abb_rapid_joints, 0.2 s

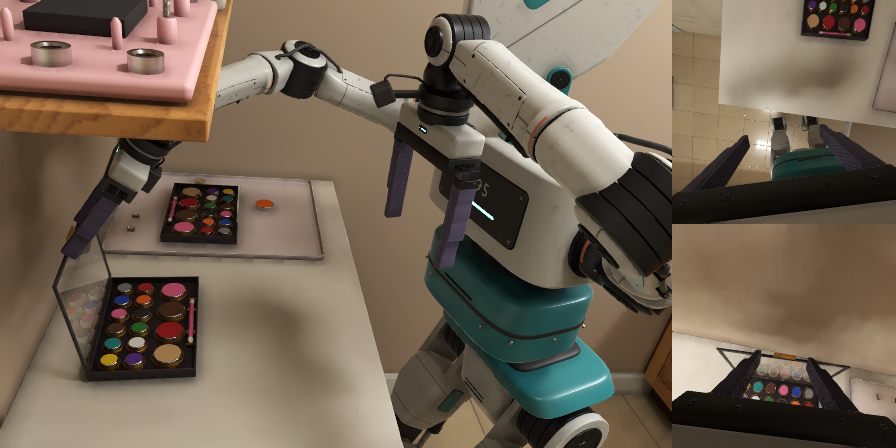R joints 111 22 -110 63 -96 68 57, 717 -203 192, 55 -13 -83, -23 -97 0, 83. L joints 126 25 -79 109 -50 101 -89, 291 64 293, 0 0 -100, 0 -100 0, 128. Torso joints 302. Base. Camera 713 643 683, -40 -78 -49, -91 40 11
T_ROB_R: MoveAbsJ [110.7,22.0,-109.5,63.4,-96.0,68.3,56.8], vmax, fine, tool0;
T_ROB_R: g_MoveTo 83.1;
T_ROB_L: MoveAbsJ [126.0,25.3,-79.5,109.1,-49.9,101.4,-88.8], vmax, fine, tool0;
T_ROB_L: g_MoveTo 128.0;
Set_torso [302.5];
Set_base [0.0,0.0,0.0];

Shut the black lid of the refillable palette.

T_ROB_R: MoveAbsJ [110.5,21.8,-109.5,63.1,-96.1,68.1,56.7], vmax, fine, tool0;
T_ROB_R: g_MoveTo 58.4;
Set_base [0.0,-0.1,0.0];
